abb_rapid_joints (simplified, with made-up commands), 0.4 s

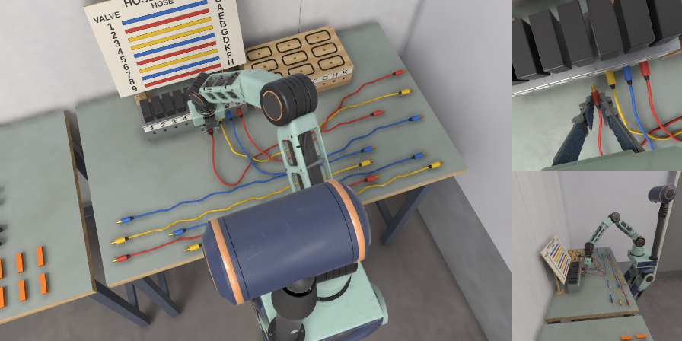R joints 3 43 26 94 -33 40 40, 597 144 57, 19 0 -98, 0 -100 0, 14. Torso joints 381. Base. Camera -208 216 1295, 44 -12 -89, -32 -95 -3
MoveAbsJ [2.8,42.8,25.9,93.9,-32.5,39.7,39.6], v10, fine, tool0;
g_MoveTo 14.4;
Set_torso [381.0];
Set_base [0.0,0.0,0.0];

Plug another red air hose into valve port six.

MoveAbsJ [2.7,42.9,25.8,93.9,-32.6,39.5,39.5], v10, fine, tool0;
g_MoveTo 0.0;
Set_base [0.1,0.0,0.0];
